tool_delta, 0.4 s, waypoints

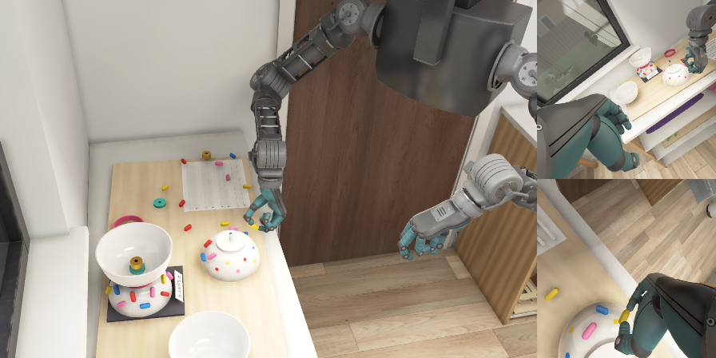R 9 1097 1133, -55 70 -45, 74 66 12, 10, tips 18 28 107, 18 64 108, 6 44 69, -10 41 60. L 359 870 852, 0 100 0, 98 0 20, 40, tips 15 -19 125, 23 -74 125, 6 -74 125, -10 -40 66. Base. Camera 1183, 3 63 78, 100 -4 0

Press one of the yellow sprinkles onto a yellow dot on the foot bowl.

R500502528508497497497t500501499i501497499m500500500r500500501 L500500500500500500499t500500499i500500500m500500500r500500500 B500500500
